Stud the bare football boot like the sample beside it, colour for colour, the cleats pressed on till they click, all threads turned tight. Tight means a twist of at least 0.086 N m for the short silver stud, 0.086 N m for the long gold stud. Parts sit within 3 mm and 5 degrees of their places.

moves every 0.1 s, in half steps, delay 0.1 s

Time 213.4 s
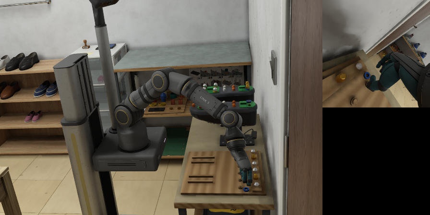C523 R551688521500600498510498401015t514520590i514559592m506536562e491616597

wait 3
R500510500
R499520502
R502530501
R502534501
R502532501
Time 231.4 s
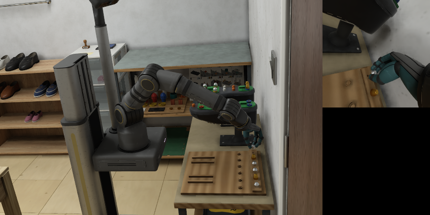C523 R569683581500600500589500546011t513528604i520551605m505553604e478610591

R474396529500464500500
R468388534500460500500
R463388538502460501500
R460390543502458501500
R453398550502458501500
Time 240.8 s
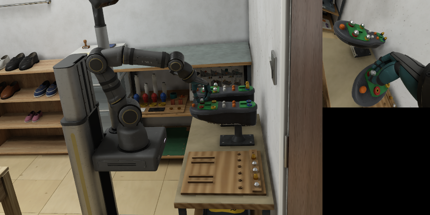C523 R526651626499600500586501552019t512523605i520556605m505555605e429595616

R502502497501384498500t500504500i500496500m500498501
R502502497501384498500t500506500i500495500m500496501
R502502497501392498500i500495500
R504500498500428500500t500505500i500494500m500494500
R503500499500476500500t500503499i500498499m500498499
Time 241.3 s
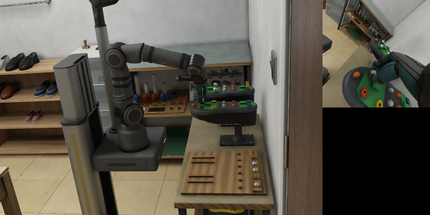C523 R527651626500600500520500598013t512527605i520552606m505552606e450592618

R498502499500540500500t501508497i499496498m500498498
R498502499500592500500t501510497m500498498
R498500499500622500500t501510497i499495499m500496499
R500498500498632499500m500496499
R500498500498634499500
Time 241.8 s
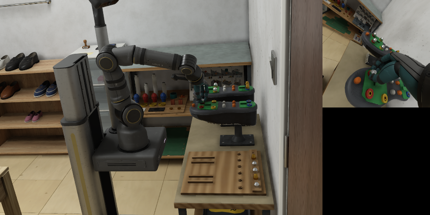C523 R527652626499600500574501568011t512528604i520552606m506552606e433594613

R501500498499634497500
R501500498499634497500
R501500498498634499500
R503500499500634500500
R503500499500634500500e531506606
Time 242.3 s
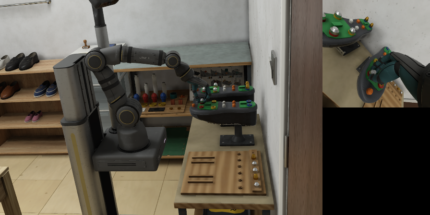C523 R526651626499600500596501471011t512528604i520552606m506552606e423597633

R503500499499634497500
R503500499498634499500
R502500497498634499500
R502500497499624497500t501506499i499496499m500497499
R502500497499584497500t500502500i500499500m500499500
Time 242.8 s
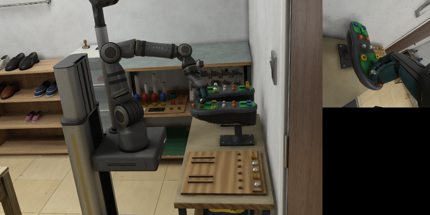C523 R527652626499600499525500403012t512527605i520551606m506551605e440595645

R501500498501530498500t500500499i500501500m500501500
R501500498502460501500t501500499i500503500m500502500
R501500498502408501500t501499499i500503500m500503500
R499496497502376501500t501498500i500504500m500504500
R499496497501368498500t500497500i500504500m500504500
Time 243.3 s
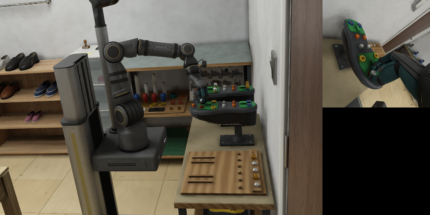C523 R527652626499600500542500409016t512525604i520554606m506554606e438596644

R499496497501366498500i500504500
R501498498501366498500i500502500m500501500
R502498497500366500500
R502500497500368500500i500499500
R501502496500368500500
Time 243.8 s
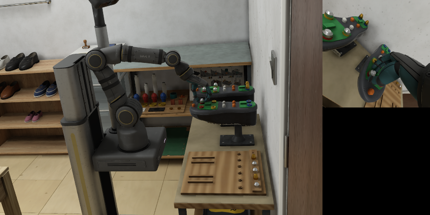C523 R526651626499600500600501501022t512522604i520557606m506557606e423597625

R502502497500366500500
R502502497500366500500
R502502497501366498500t500503500i500495499m500496499
R502502497501366498500t500505500i500493499m500494499
R502502497501376498500m500495500
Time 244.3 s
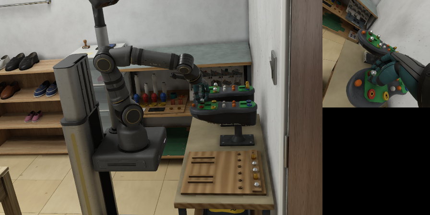C523 R526651626499600500551500586017t512524604i520553605m506554605e440593614

R504500498499418497500t500504500i500495500m500498500
R501500498501472498500t501500500i499500500
R499500497500540500500t501504499i499499499m500499499
R499502497500592500500t501507498i499497499m500497499
R499500497500622500500t500505498i500497499m500498499
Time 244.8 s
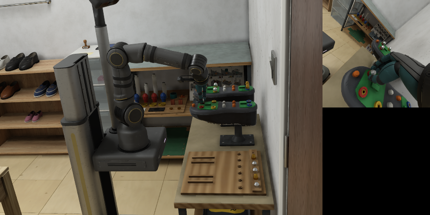C523 R527652626499600500533500594013t513526604i520552605m506552605e448592617

R498498499498630499500t500505499m500497499
R500498500498632499500i499496499
R500498500498634499500t501506499m499496499
R501498498499634497500i499495499
R501500498499634497500t502506498m499495498
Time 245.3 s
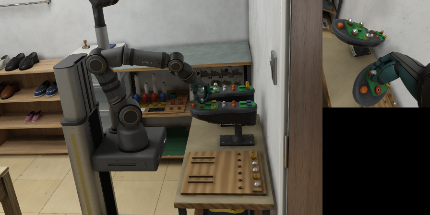C523 R526652626499600500599501512012t512527604i520551605m505552605e423597622

R501500498498634499500
R501500498500636500500
R503500499500636500500m500497499e557496585
R503500499498634499500
R501500498498634499500
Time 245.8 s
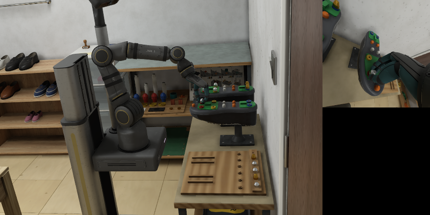C523 R527652626499600500560501420011t513527604i521551606m505551605e431596643

R501500498499622497500t500505499i499497499m500498499
R501500498499582497500t500501500i500499500m500499500
Rt500499500i500501500m500501500
R501498498500510500500t501499500i500502500m500502500
Rt501499500i500503500m500503500
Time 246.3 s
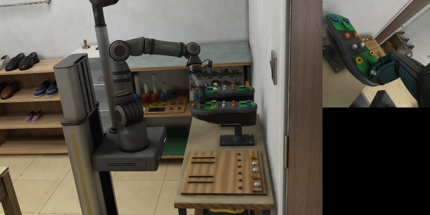C523 R527652626500600499508499400014t512525604i521552606m505552605e445594641

R501500498t501498500i500503500m500503500
hold
hold
R501500498502454501500i500503500m500501500
R501500498502408501500
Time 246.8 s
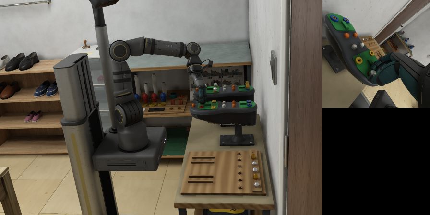C523 R527652626499600500514500401019t513523604i521554605m505555605e444594641

R498496499501376498500
R498494499501370498500
R499496497500368500500m500501500
R501496496500366500500i499499500
R502498497500366500500
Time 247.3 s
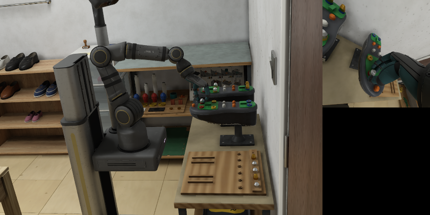C523 R526651626499600500586501449020t513523604i521557606m505555605e426597639

R502500497500366500500
R502502497500366500500
R503502495500366500500
R503502495501366498500
R502502497501366498500t500502500i500496500m500498500
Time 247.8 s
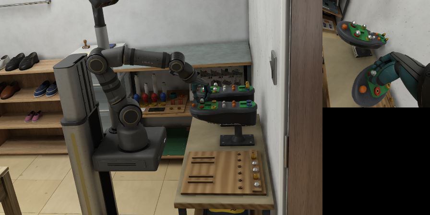C523 R526651626499600500582501557020t513523604i520556606m505556605e430595614

R502502497501366498500t500505500i500494500m500496500
R502502497501374498500i500494500
R504500498501414498500i500494499m500496500
R501500498501464498500t499499500i500499499m500496500
R499500497500534500500m500496500
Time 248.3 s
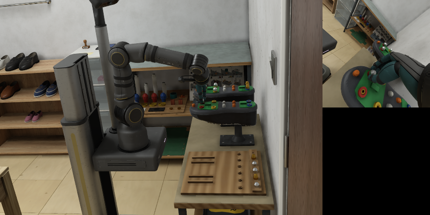C523 R527652626500600500518500598013t513525605i520551606m505551605e451592618

R499502497497588501500t499501500i500498500m501500500
R499500497498620499500t500506498i499496499m500499499
R498498499498632499500t501510498i499494499m500497498
R501498498499634497500m500495498
R501498498499636497500m500495498
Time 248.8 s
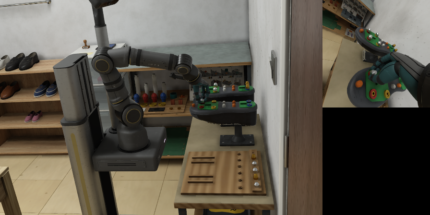C523 R526652626499600500585501553011t512527604i520551606m505552605e429595614

R501498498499634497500t501507498
R501498498499634497500
R501498498498634499500i499494498
R502500497500634500500
R502500497500634500500
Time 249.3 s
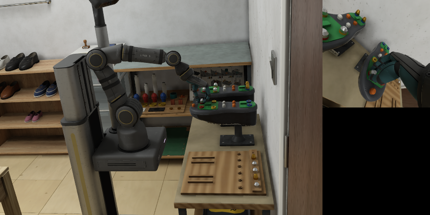C523 R527652626499600500589501454011t513527604i521551606m506552605e424597636

R502500497499634497500
R501498498498636499500
R501498498498628499500t500506499i499496499m500497499e608480492
R501498498499588497500t500502500i500499500m500499500
R499498497499534497500t500499500i500501500m500501500
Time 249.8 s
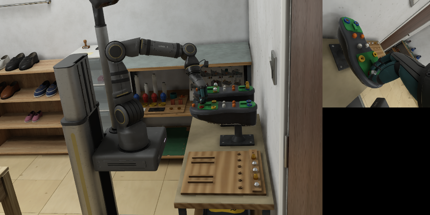C523 R527652626499600500513500401012t512526605i521550606m506551605e444594640

R498498499500466500500i500502500m500502500
R498498499502412501500t501499500i500503500m500502500
R498498499502380501500t500498500i500503500m500503500
R499496497503368499500t500497500i500504500m500503500
R501496498501366498500
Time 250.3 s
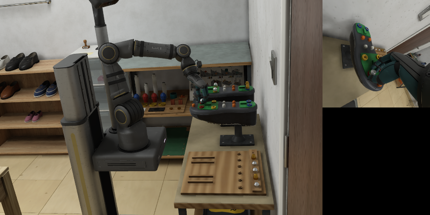C523 R526652626499600500566501425018t513523605i521554606m506555605e429596641

R501496498501366498500i500503500
R502498497500368500500
R501500496500368500500t500501500i499501500
R502502497498366499500
R502502497500366500500
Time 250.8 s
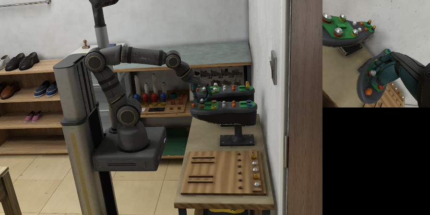C523 R526651626499600501600501508021t513522605i520557606m506556605e423597625

R503502495500366500500
R503504495501366498500t500504500i500496500m500497500
R502504497501366498500t500506500i500493500m500495500
R502502497501374498500t500506500m500495500
R503500499501412498500t500506500i500493500m500494500
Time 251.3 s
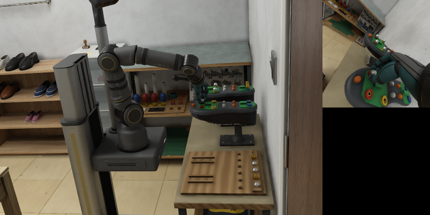C523 R527652626499600500535500594013t513526605i520552606m506553606e445592615

R501498498501464498500t500503499i500497499m500499499
R499500497500534500500t500508497i499496498m500498498
R499500497499588502500t500511496i499496498m500497498
R498500499498620499500
R500498500498630499500
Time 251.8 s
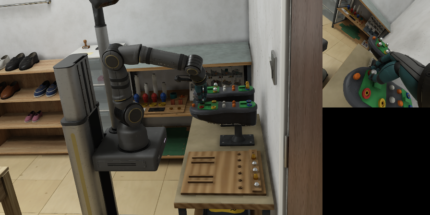C523 R527652626499600500557501582011t512528604i520551606m506552605e438594612

R500498500499634497500
R501498498499634497500t502508498i499495498m499495498
R501498498499634497500
R503498499500634500500
R503498499500634500500
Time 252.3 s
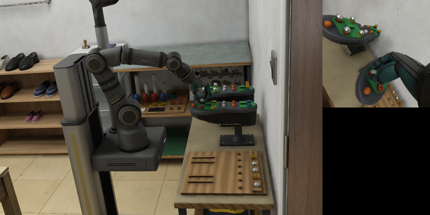C523 R526652626499600500600501493011t513528605i521552605m505552605e423597626

R503500499500634500500
R501500498499634497500
R501500498499634497500
R501500498499634497500
R502498497500628500500t501507498i499496499m500498499
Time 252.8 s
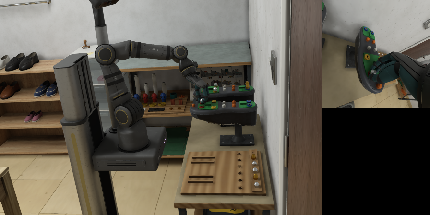C523 R527652626499600500545500411011t513527605i520551605m505551605e435595642

R502498497501588498500t500502500i500499500m500499500
R501498498501536498500t500499500i500501500m500501500
R498498499500466500500i500502500m500502500
R500500500500412500500t501499499i500503500m500503500
R499496497500380500500t500498500i500503500m500503500
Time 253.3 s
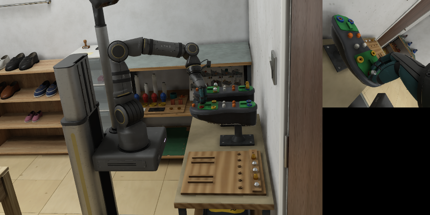C523 R527652626499600500531500405015t513525605i520553605m505553605e439594641

R499496497501368498500t500497500i500504500m500503500
R499496497501366498500t500497500
R501496498500366500500
R501498498500366500500t500499500
R502500497500366500500
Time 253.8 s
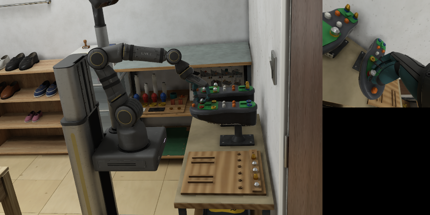C523 R526651626500600500598501478021t513522605i520556605m505556605e423597630

R501502496500366500500
R503502495500368500500t500501500
R503502495500366500500
R502504497501366498500t500504500i500497500m500498500
R502504497501366498500t500506500i500495500m500496500
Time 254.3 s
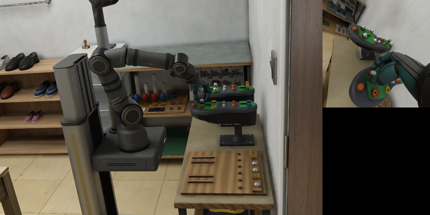C523 R526652626499600500569501573020t513523605i520556605m505556605e434594611

R502502497501374498500t500506500i500495500m500496500
R504498498499412497500t500506500i499494500m500495500
Rt500501499i499494500m500501500
Rt499504499i499498500m501500500
R501500498500498500500t500509497i499498499m500499499
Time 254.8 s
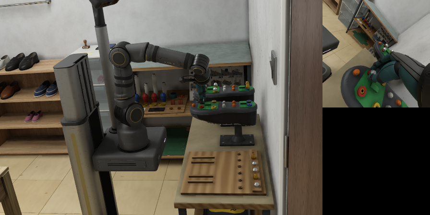C523 R527652626500600500516500599013t513526605i520551606m505553605e451592618

Rt500511497i499497498m500497499
R501500498t500507498i500498498m500498499
R500500500500508500500t500507498i500497499
R500500500500546500500t500508498m500498499
R498500499499590502500i499496499
